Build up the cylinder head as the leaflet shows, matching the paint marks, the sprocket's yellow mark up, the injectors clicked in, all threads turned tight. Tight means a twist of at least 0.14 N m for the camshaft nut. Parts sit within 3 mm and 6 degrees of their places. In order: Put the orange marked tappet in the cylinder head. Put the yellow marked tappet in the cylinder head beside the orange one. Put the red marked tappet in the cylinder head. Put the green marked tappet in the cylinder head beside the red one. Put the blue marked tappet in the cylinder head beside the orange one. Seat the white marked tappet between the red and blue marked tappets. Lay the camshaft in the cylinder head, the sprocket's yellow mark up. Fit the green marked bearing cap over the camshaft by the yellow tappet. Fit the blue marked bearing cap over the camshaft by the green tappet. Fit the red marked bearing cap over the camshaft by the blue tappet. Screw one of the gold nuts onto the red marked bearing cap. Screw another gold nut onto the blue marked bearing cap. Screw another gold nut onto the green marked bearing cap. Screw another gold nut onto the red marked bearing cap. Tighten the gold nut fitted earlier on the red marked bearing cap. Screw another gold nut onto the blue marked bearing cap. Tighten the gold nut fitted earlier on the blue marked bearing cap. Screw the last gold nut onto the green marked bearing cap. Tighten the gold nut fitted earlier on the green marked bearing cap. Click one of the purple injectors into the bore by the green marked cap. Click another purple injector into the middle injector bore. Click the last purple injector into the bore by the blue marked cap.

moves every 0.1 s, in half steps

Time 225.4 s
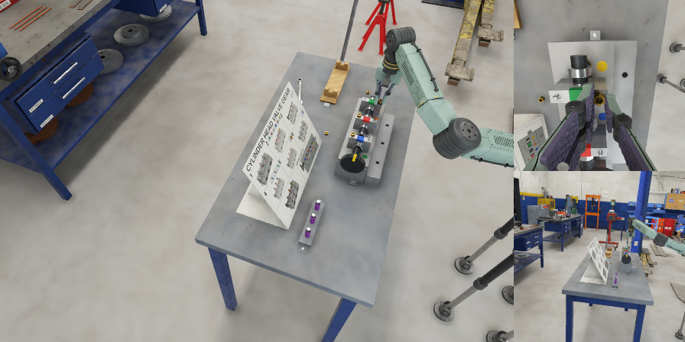C553 R608732509500600500587500450012e636699427

R500500502500618500500e502490499
R500500502500618500500e500498502
R500500502500620500500e497508503
R500500502500620500500e502496500
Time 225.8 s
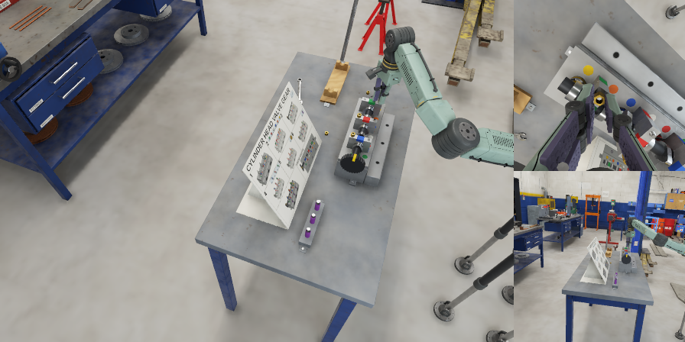C553 R608732509500600500516500401012e636699428

R500500502500616500500e502494500
R500500502500616500500
R501500502500620500500e495516505
R501500502500618500500
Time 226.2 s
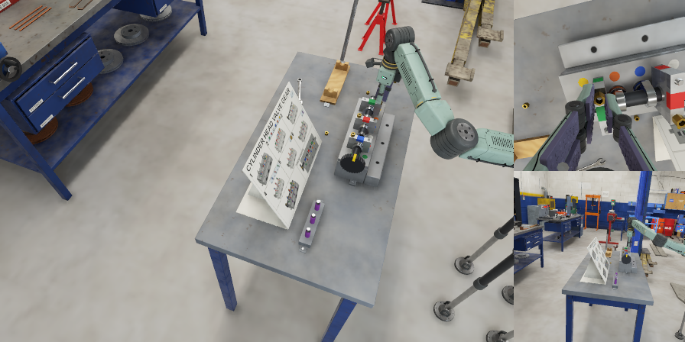C553 R608732510500600500435500424012e636700429

R502500500500590500500
R500500500500544500500
R500500500500512500500
hold
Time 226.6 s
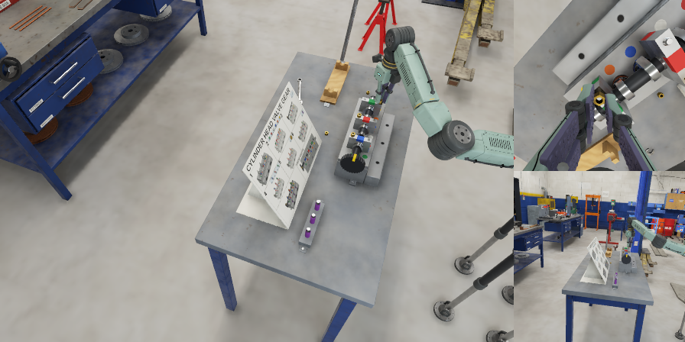C553 R608732510500600500410500457012e635702429

hold
R498500500500500500510
R498500500500500500509
hold
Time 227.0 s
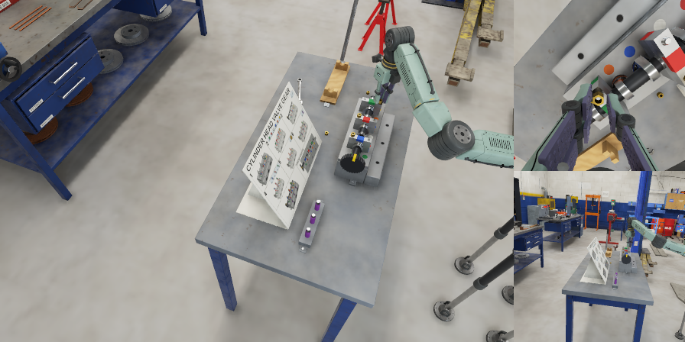C553 R608732510500600500410500457021e635702429

hold
R502500500500474500500e503488497
R500500498500428500500
R499498498500396500500e505484495
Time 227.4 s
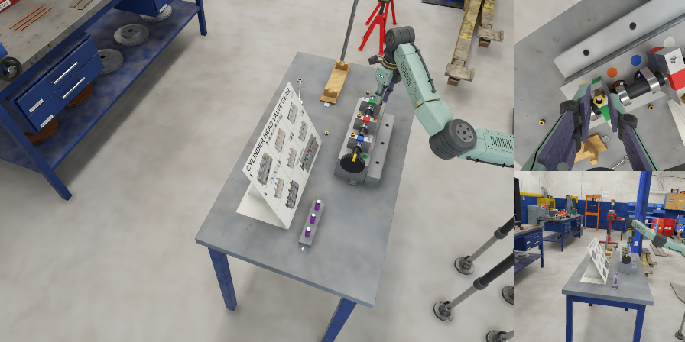C553 R608732509500600500429500429021e635701429

R499500498500384500500e508480494
R499498498500382500500
R501500496500384500500e508478492
R500500498500384500500
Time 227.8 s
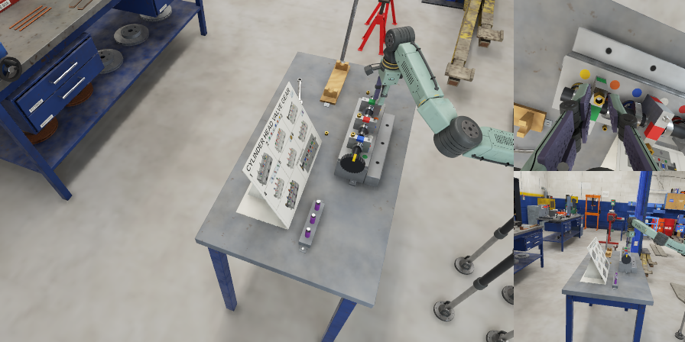C553 R608732509500600500496500400021e637697428

R500500498500382500500e510476494
R502500499502384500500
R503500497500386500500e512474493
R502500499500384500500
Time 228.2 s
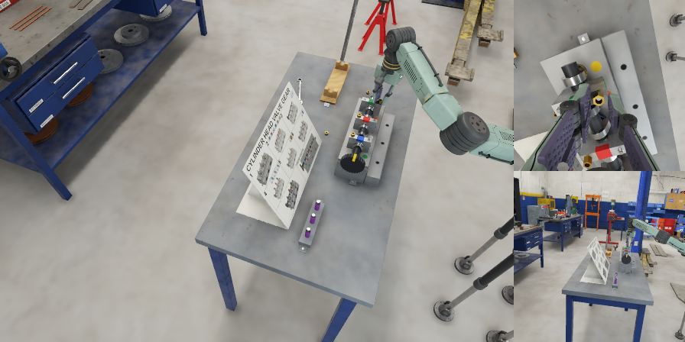C553 R608732508500600500580500440021e639692426

R502500500500384500500e513474499
R502500500500384500500e505492497
R502498500500382500500
R504500501500382500500e500500500
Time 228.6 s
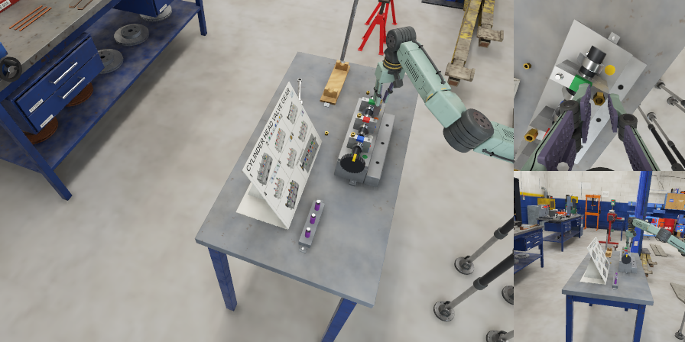C553 R609732509500600500598500522021e640689426

R503500503500384500500
R501500502500384500500e500500500
R501500502500384500500e496508501
R501500502500384500500
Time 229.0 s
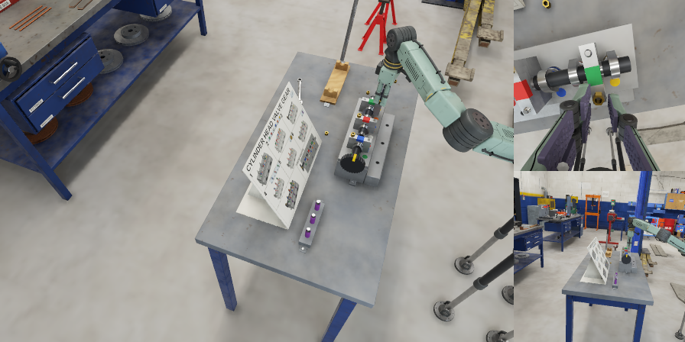C553 R609732509500600500557500582021e640689427

R500500502500382500500e500502502
R500498502502384500500
R500500502502382500500e500500500
R498500501500382500500e497504503
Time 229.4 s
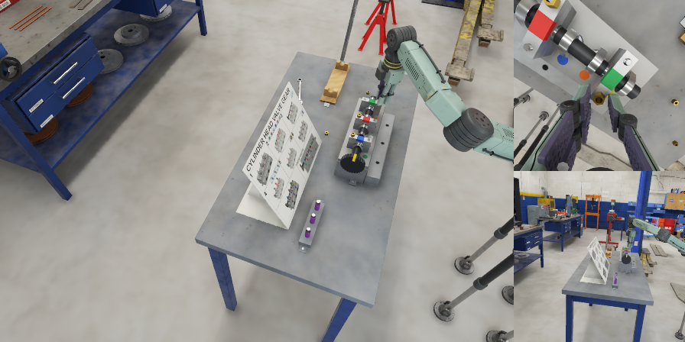C553 R609732510500600500463500593021e640688427

R497502503500382500500
R498500501500406500486
R500498500500440500500e498506501
R500500500500472500500
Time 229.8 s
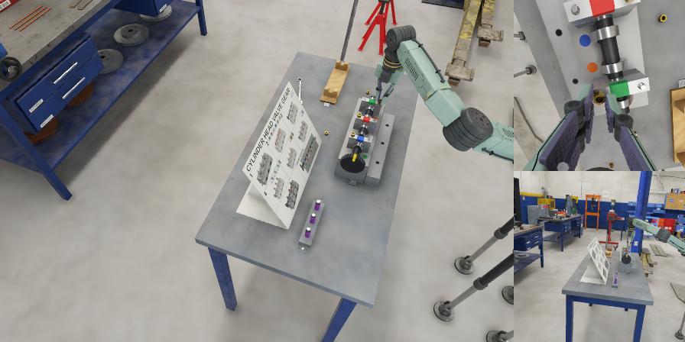C553 R609732510500600500418500558013e640689427

hold
R498502500500526500500
R500502500500574500500
R500502498500606500500
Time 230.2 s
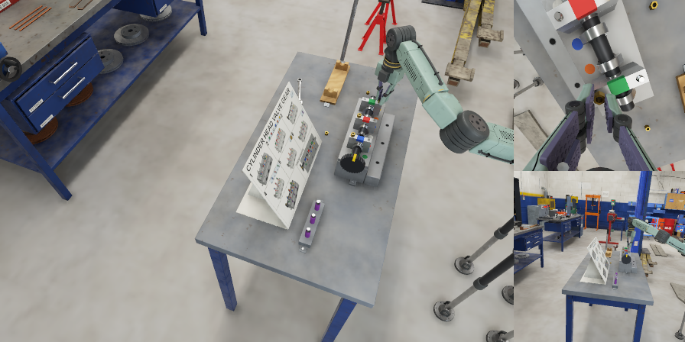C553 R609732510500600500440500580012e639691427

R500502498500620500500e494516499
R500502498500620500500
R500502498500620500500e494516501
R499502498500620500500
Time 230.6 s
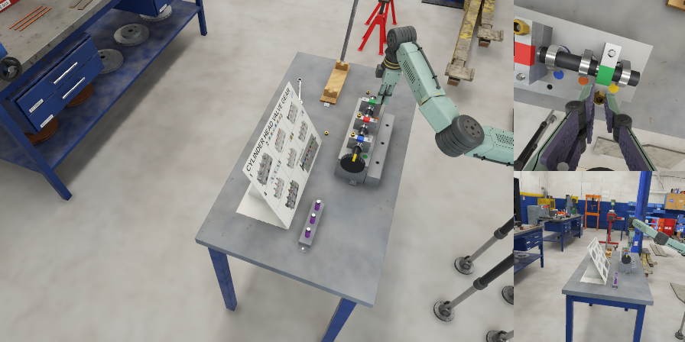C553 R609732509500600500524500597012e638695427

R498502500500618500500e491522504
R498502500500618500500e493518503
R498502500500618500500e498506500
R498502500500618500500e500502498
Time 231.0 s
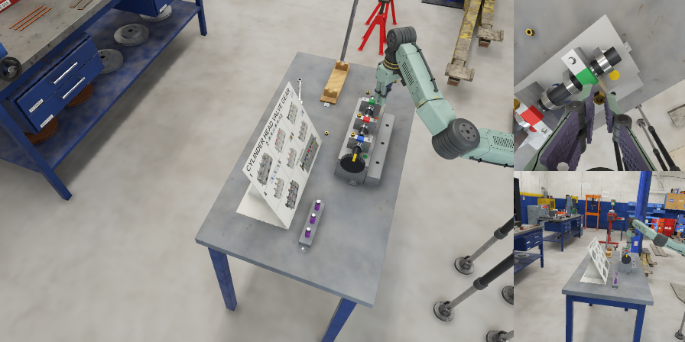C553 R609732508500600500590500544012e636699427

R498502500500618500500e503490497
R498502501500616500500e500498500
R498502501500618500500e498508500
R498502501500620500500e502496499
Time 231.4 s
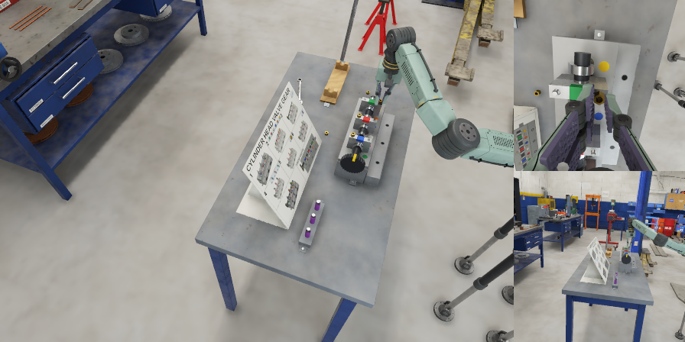C553 R608732508500600500596500471012e636699427

R500502502500620500500e502494499
R500502502500618500500
R500502502500620500500e497508503
R500502502500618500500e502492500
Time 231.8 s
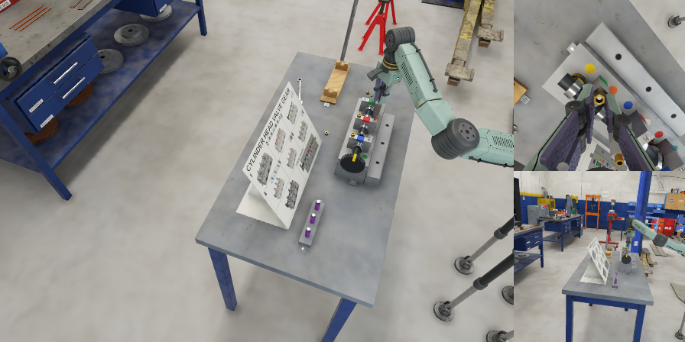C553 R608732509500600500528500404012e636699428

R500502502500618500500e500498502
R501502502498618500500
R501502502498618500500e501496502
R501502502500618500500e505488497
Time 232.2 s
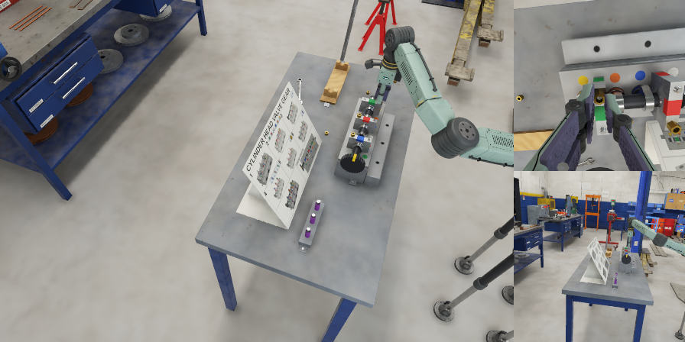C553 R608732510500600500445500417012e636699428

R502502500500618500500
R502502500500594500500
R500502500500544500500e498506501
hold
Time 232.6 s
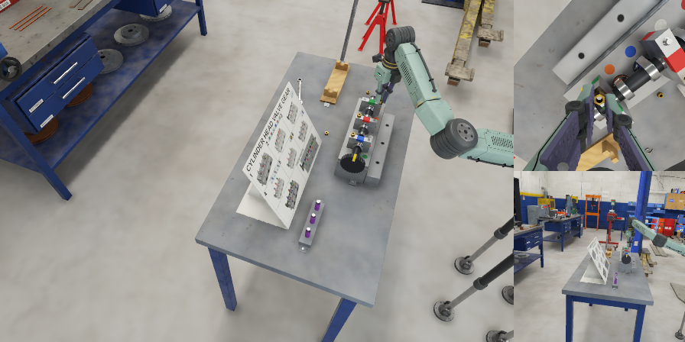C553 R608732510500600501410500457012e636700429

hold
R500502500500500500510
R500502500500500500509
hold
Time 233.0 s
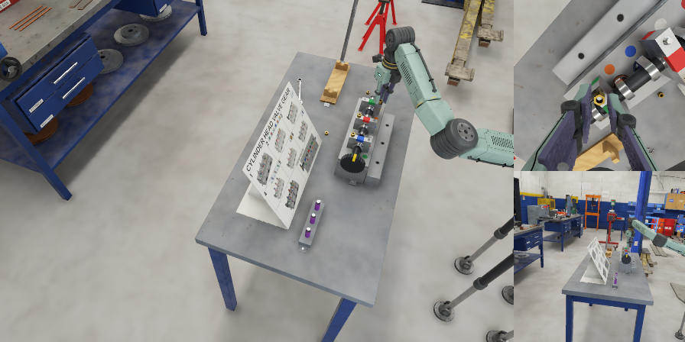C553 R608732510500600500410500457019e636700429

hold
R499500498500492500500
R499500498500454500500
R499500498500414500500e505484497
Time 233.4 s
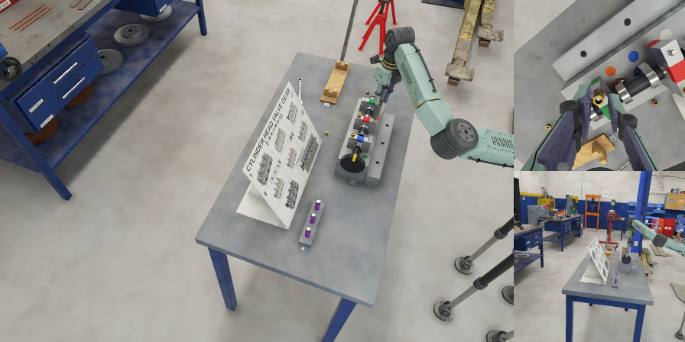C553 R608732510500600500422500437021e636700428

R499500498500392500500
R500498498500390500500e507478496
R500500498500390500500
R500500498500388500500e510476494
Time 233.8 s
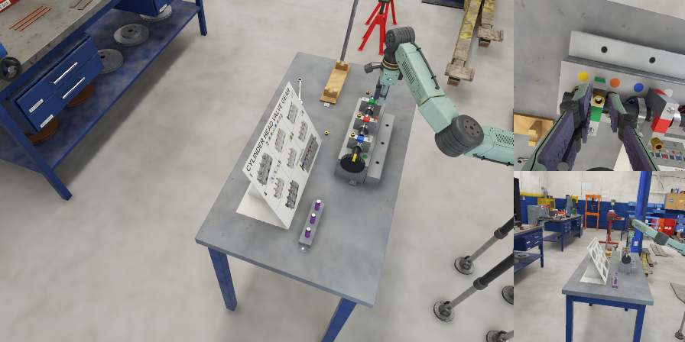C553 R608732509500600500492500400021e637696427

R500500498502388500500
R500498498500390500500e512474495
R502500499500388500500
R502500499500388500500e513474497
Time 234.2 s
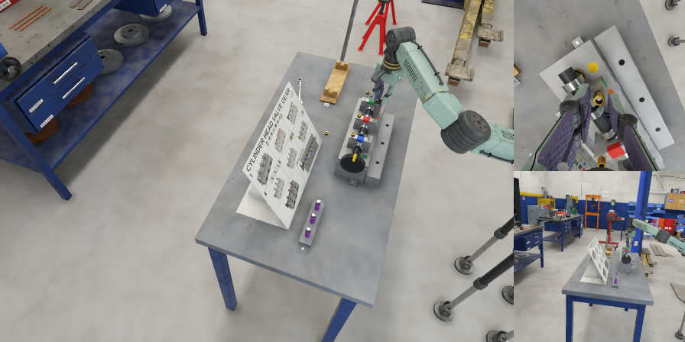C553 R608732509500600500567500426021e639690426

R502500499502388500500e505492497
R502498499502388500500
R502500500500390500500
R502500500500388500500e498502501
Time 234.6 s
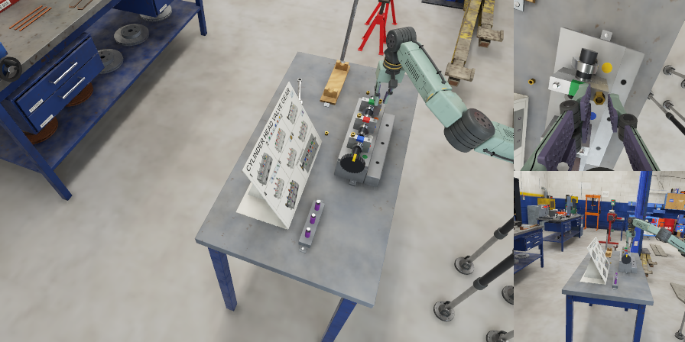C553 R609732508500600500599500489021e641688426

R503500503500388500500
R501502502500390500500e498506501
R501500502500392500500
R501500502500390500500
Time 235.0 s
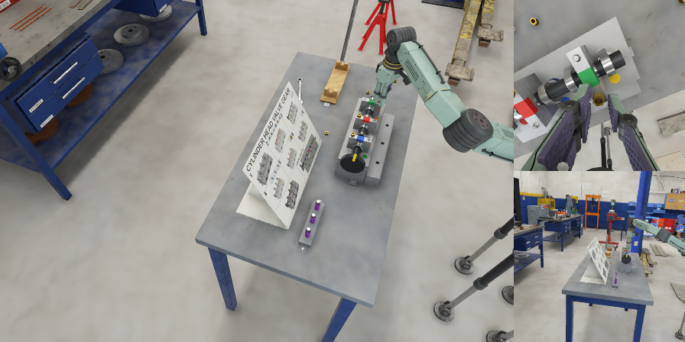C553 R609732509500600499569500572021e640689426

R501498502502390500500e498502500
R501500502502392500486
R500502500500424500500
R500500500500462500500
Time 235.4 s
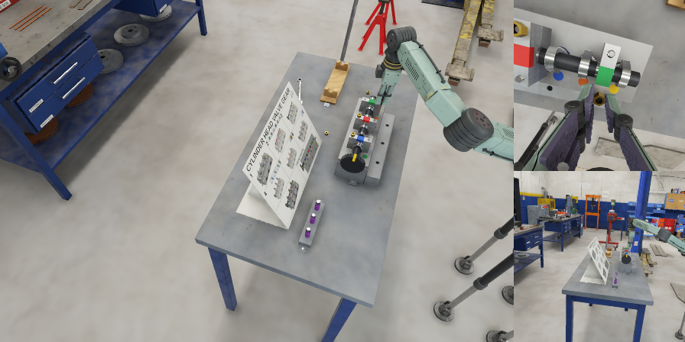C553 R609732509500600500514500599014e640688426

R500500502500484500500
R500500502500504500500
R500500500500544500500e499506498
R500500500500586500500
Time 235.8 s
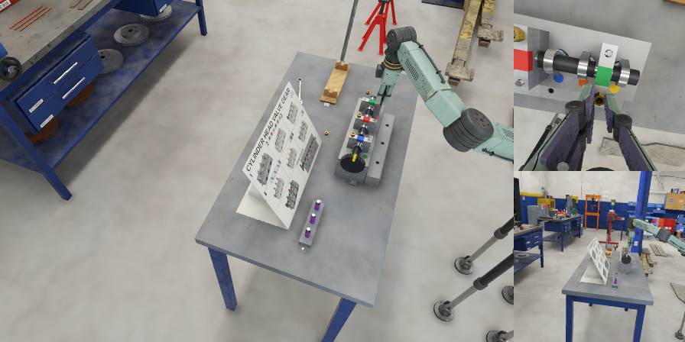C553 R609732509500600499528501596012e640689427

R500500498500606500500e490524500
R500500498500610498500
R500500500500610498500e489524502
R498500500500608500500
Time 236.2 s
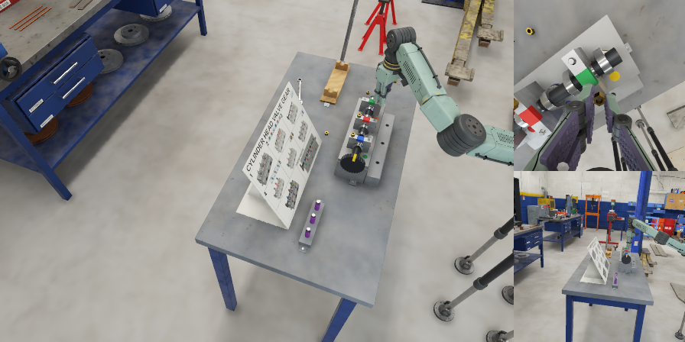C553 R609732509500600500588500547012e638694427

R498500500500610500500e491522504
R498500500500612500500
R498500500500608500500e493518504
R498500500500608500500
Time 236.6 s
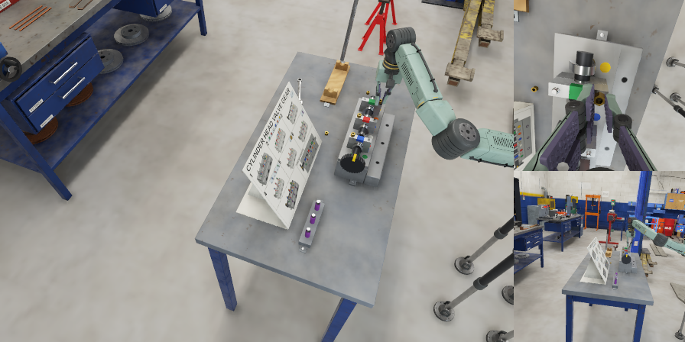C553 R609732509500600500595500468012e636699427

R498500500500608500500e502494499
R498500501500608500500e504486499
R498500501500606500500
R500500502500608500500e497508503
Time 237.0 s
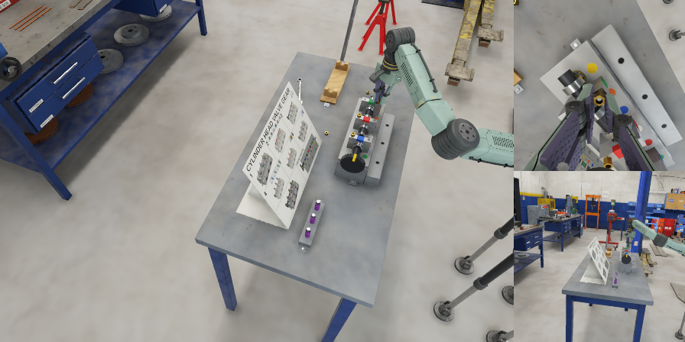C553 R608733509500600500552500415012e636699428

R500500502500608500500e504490501
R500500502500608500500e502492500
R500500502500608500500
R500500502500610500500e500502502
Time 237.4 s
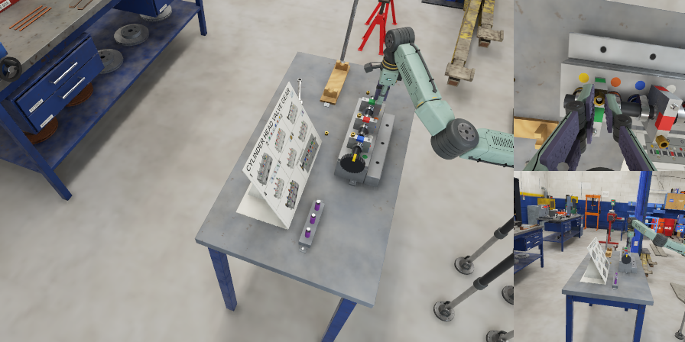C553 R608733509500600500465500406012e636699428

R500500502500608500500e504490501
R500500502500602500500
R500500500500566502500e498504501
R500500500500528500500
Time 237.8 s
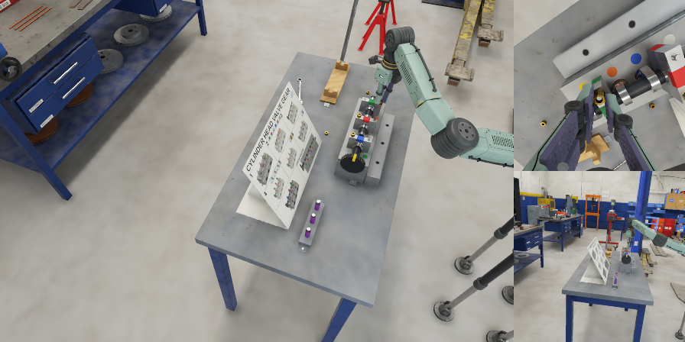C553 R608733510500600500421500439013e636699428

hold
hold
R500500498500500500510
R500500498500500500508
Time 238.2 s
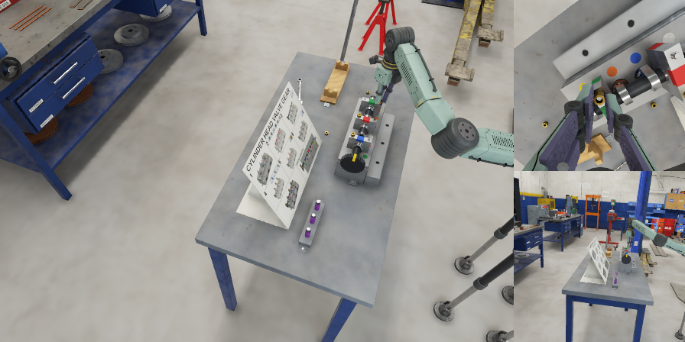C553 R608733510500600501419500441014e636699428

hold
hold
hold
hold
R500486500
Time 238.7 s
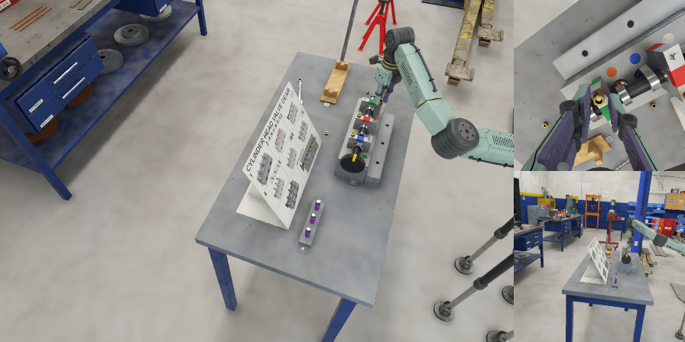C553 R608733510500600500419500441021e636699428

R500470502500498500506
R503462513500482500500
R504466526500460500500e509472531
R507476547500430500500e512468546
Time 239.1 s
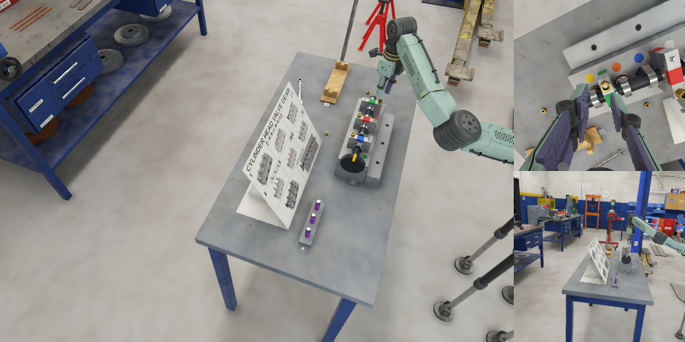C553 R609726512500600501429501430027e637695432

R508490560500408500500e511474556
R512502569500396500500e510482560
R511514566500394502500e509492558
R511522568500392502500e511494558
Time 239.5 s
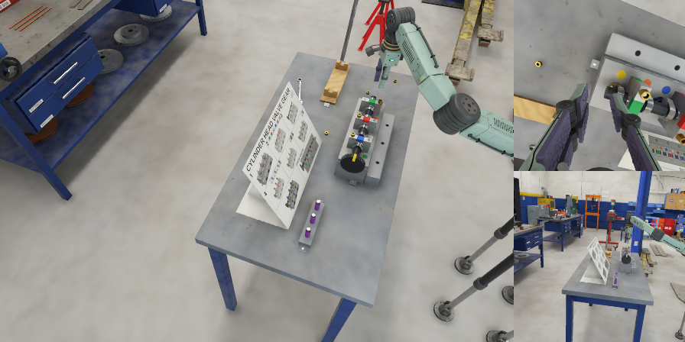C553 R611726528500600500503500400027e640691445

R511532568500392500500e511500558
R512542571502390500500e509508558
R511550568502392500500e509512556
R511554568502390500500e509518558
